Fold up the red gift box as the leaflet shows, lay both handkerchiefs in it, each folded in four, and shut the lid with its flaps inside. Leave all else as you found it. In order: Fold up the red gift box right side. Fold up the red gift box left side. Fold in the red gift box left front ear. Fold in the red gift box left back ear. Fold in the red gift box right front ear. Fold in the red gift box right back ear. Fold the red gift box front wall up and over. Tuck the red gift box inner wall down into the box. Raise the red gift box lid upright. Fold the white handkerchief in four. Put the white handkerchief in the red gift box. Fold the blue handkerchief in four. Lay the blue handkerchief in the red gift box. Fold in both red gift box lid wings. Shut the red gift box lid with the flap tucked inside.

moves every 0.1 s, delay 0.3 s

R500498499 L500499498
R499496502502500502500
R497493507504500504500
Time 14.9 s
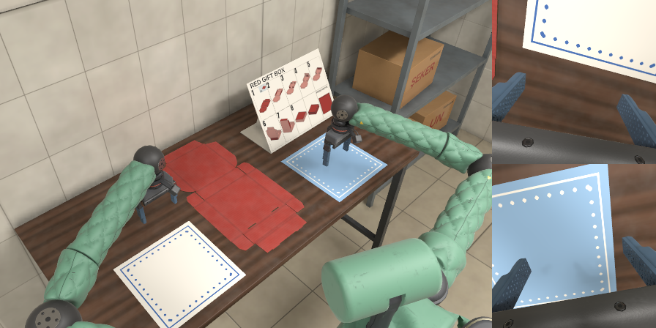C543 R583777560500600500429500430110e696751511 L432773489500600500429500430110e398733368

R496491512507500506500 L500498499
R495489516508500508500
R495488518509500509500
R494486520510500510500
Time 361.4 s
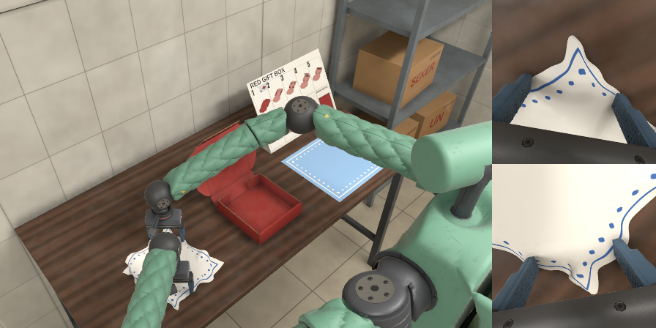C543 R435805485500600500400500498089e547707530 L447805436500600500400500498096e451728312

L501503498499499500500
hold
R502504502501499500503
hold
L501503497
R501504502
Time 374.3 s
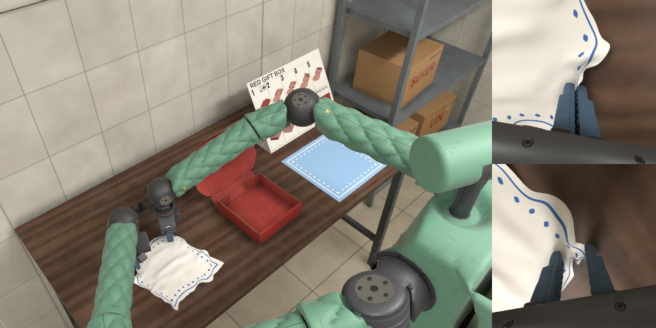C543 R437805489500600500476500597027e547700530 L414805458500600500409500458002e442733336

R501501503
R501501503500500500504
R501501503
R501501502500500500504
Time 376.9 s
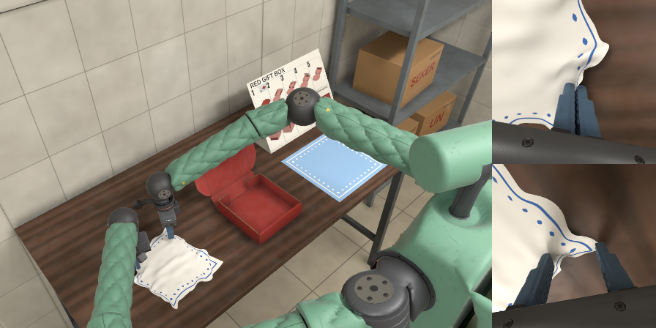C543 R436803493500600500463500593051e548700532 L414805458500600500409500458002e442733336

R500496501500481500497
R501497502500481500500
R500497503500481500500
R501498502500482500500
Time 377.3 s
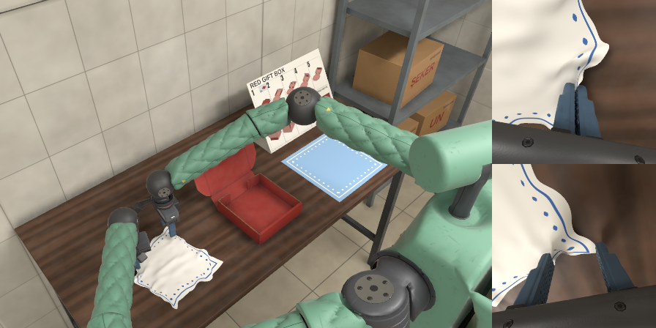C543 R435802494500600500442500581051e549700532 L414805458500600500409500458002e442733336

R501498502500481500497
R501498502500481501500
R500499502500481501500
R500500502500482500500
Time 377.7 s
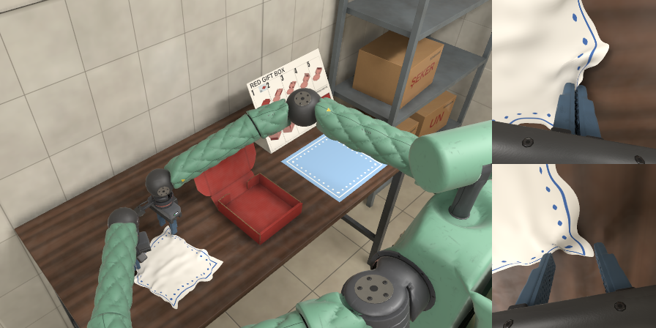C543 R435801495500600500422500563048e549702533 L414805458500600500409500458002e442733336

R500500502500482500497
R500500502501482500500
R501500502501482500500
R501500502500483500500
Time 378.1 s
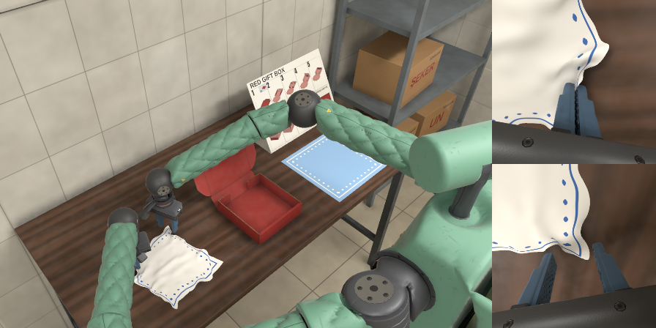C543 R434801496500600500408500539045e549704534 L414805458500600500409500458002e442733336

R501500503500483500496
R500501503500484500500
R500501501500486500500
R500500501500492501500
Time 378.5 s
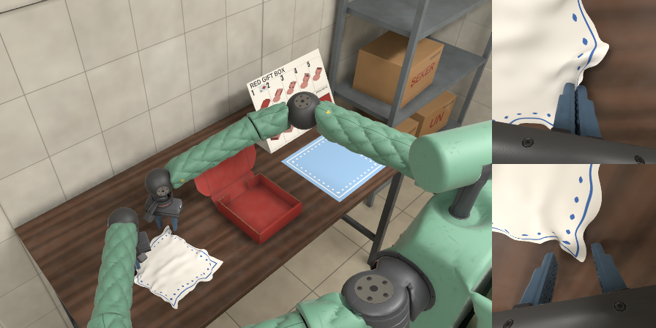C543 R434802497500600500401500515042e549706534 L414805458500600500409500458002e442733336

hold
hold
R502498500500500500500
R502498499
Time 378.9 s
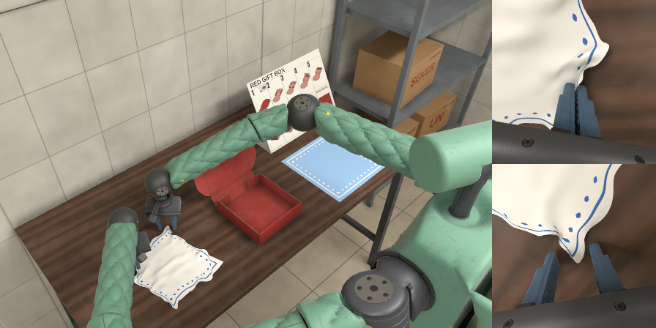C543 R434803497500600500400500496038e549708535 L414805458500600500409500458002e442733336

R501500496
R501502494
R501503495
R502502498
R502502500
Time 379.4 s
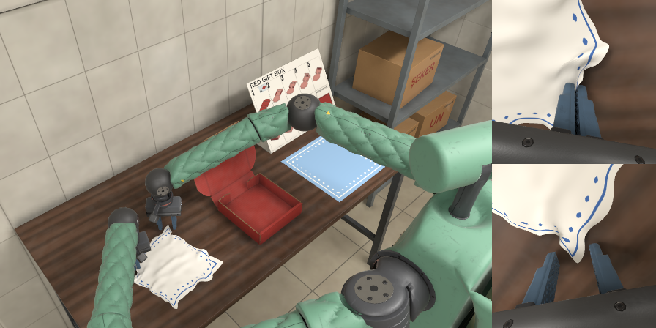C543 R434803497500600500400500495038e549708535 L414805458500600500409500458002e442733336

R502501501
R501501500
R501500500
hold
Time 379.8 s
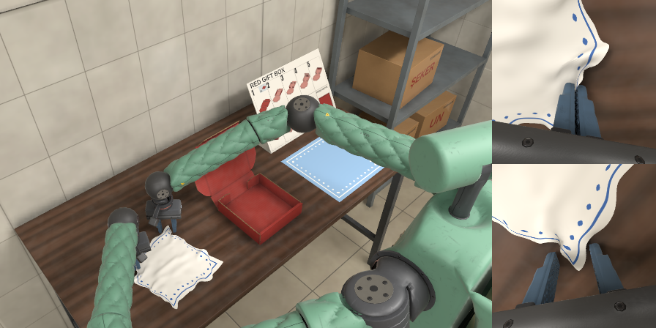C543 R434805496500600500400500495038e549709534 L414805458500600500409500458002e442733336

hold
R501500500500500500495
hold
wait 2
R502500500500500500494
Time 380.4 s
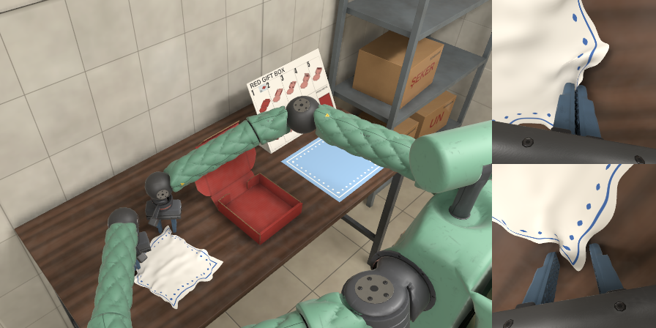C543 R434805496500600500400500495034e549709534 L414805458500600500409500458002e442733336

hold
hold
hold
R502500500500500500492
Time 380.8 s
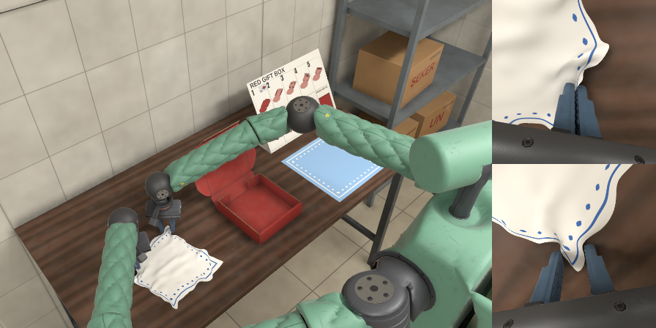C543 R434805496500600500400500495027e549709534 L414805458500600500409500458002e442733336

hold
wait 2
R502500500500500500495
hold
hold
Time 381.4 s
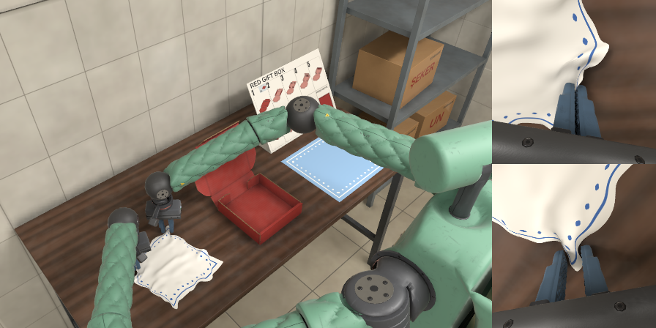C543 R434805496500600500400500495019e549709534 L414805458500600500409500458002e442733336

hold
R501500500500500500494
hold
R502500500500500500504
hold
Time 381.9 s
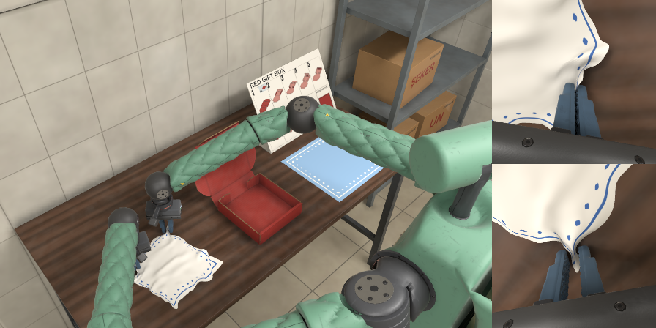C543 R434805496500600500400500495006e549709534 L414805458500600500409500458002e442733336

R501500500500500500495
hold
hold
hold
hold
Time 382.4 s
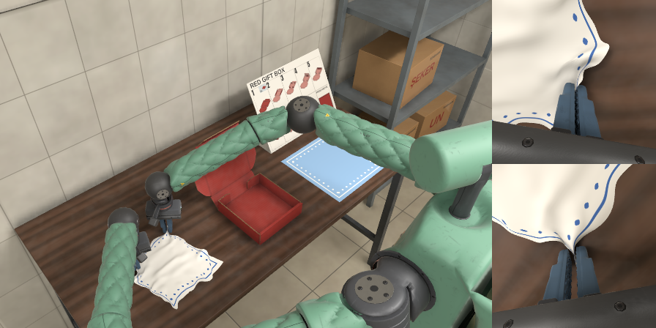C543 R434805496500600500400500495002e549709534 L414805458500600500409500458002e442733336

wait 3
R504493499e496500494 L502494498500501500500
R505485497500501501500e497495496 L502489496
R506480496500502501500 L503485495501502500500
R508481495500503500500 L505485495502504500500
R508483495500504500500 L506486496502505500500
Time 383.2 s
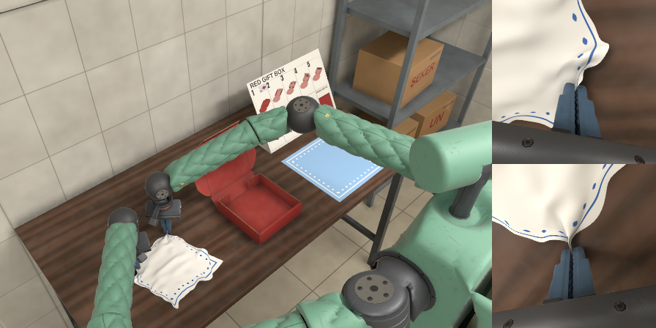C543 R434805496500600500400500495002e549708534 L414805458500600499409500459002e443732336

R508483495500504500500 L506488497502506500500
R508485494499505501500 L506489496502507501500
R509485494499506501500 L507489495502508501500
R510486494500507501500 L508488495503509500500
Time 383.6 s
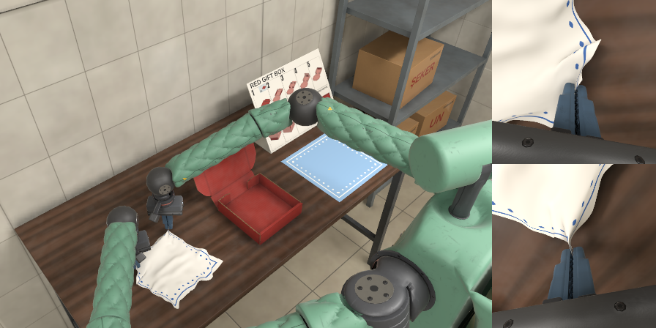C543 R436798494499600500400499499002e551702536 L415800456500600502407501463002e443731332

R510485494500508501500 L508488495503510500500
R510487493499508501500 L508489494504511501500
R511487493499509501500 L508490494504512501500
R511488493500509501500 L508491494504512501500
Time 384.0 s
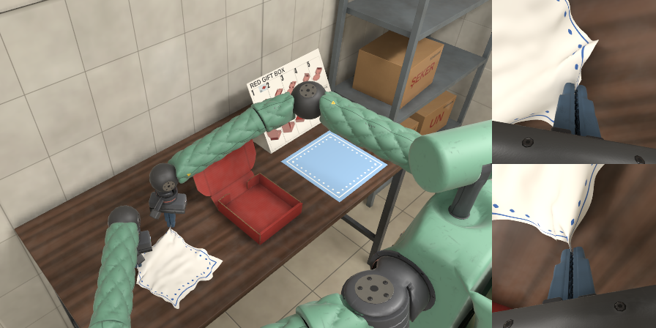C543 R439792492498600500400498508002e553698538 L417796454500600505404501474002e444729328

R511488492500510501500 L509491494504513502500
R512489491499511501500 L508491493505514502500e504497489
R512490492499511501500 L509492494505514502500e504497489
R512491492499511501500 L509492494505514503500e504497490
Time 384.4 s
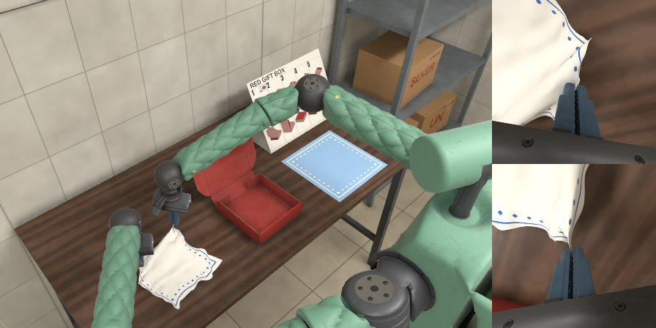C543 R443788489497600499402497520002e555693540 L420792452500599510401501490002e446728322

R512492491499511501500 L510494493504515503500
R513493491499512501500 L509494493505515503500
R513494491499512502500 L510495493505515503500
R513495491499512502500 L510496493505515504500
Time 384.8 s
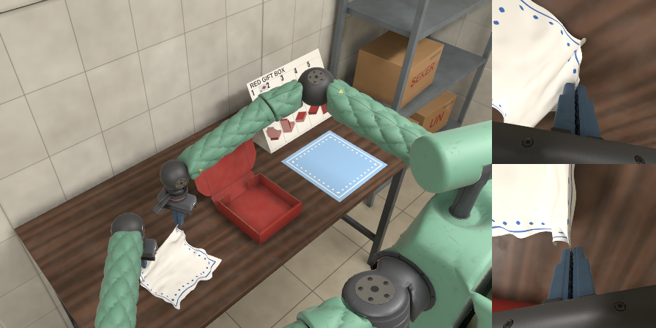C543 R447784485495600499406496535002e558688541 L423789449499598518401497510002e449726316

R513496491498512501500e499496498 L510496492505516504500
R513496490498512501500e499497498 L510497492505516505500
R513497490499512501500e499498498 L510497493505516505500
R513499490499513501500e499499498 L510499493505515505500
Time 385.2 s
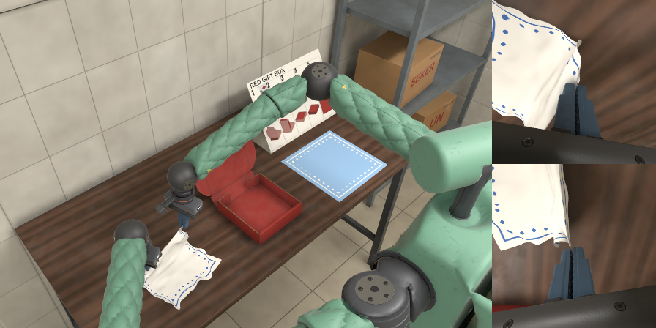C543 R452782482493600499414494550002e560684542 L427788446499597525405491531002e452725309

R513500491498513501500e499499498 L510499493506515505500
R513501491498512501500 L510500492506515506500
R513502491498512501500 L510500492505515506500
R513502491499512501500 L510501493505515506500
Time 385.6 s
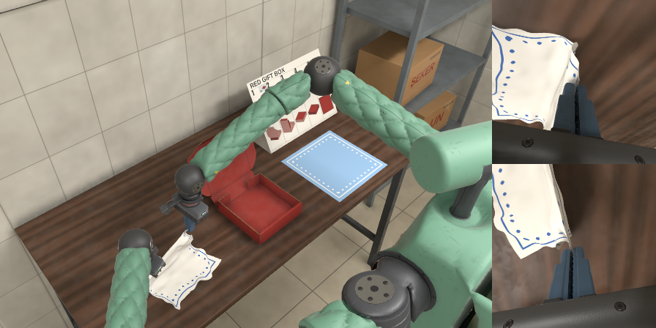C543 R457782478491600498424494565002e562680543 L430787443498595532415482550002e456723302

R513504491498512502500 L510502493505515506500
R512505491498511502500 L510503493505514507500
R512505491498511501500 L509503493504513507500
R512506492499511501500 L509504494504512507500
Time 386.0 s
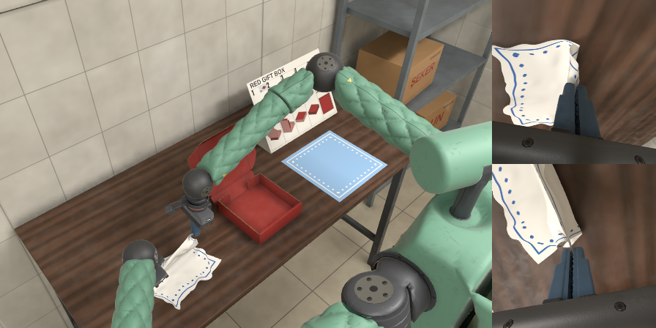C543 R462783474489599497437495577002e563677543 L434788440498592539430471565002e460722296

R512507492499510501500 L509505494504512506500
R511508492498510501500 L509506493504512506500
R511508492498509501500 L508506494504511506500
R511510493498509501500 L508506495504510506500
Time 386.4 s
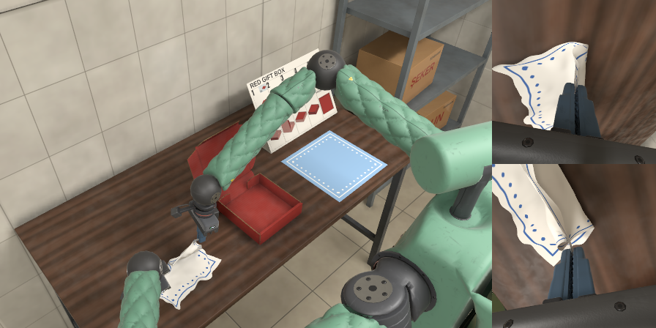C543 R466786470487599497450496587002e564675542 L437790438498589546447460575002e463721290

R510510493499508501500 L508507495504510506500
R510511493499508501500 L507507494503509506500
R509510494499507500500 L506506495503507505500
R506506496499504500500 L505504497502504503500
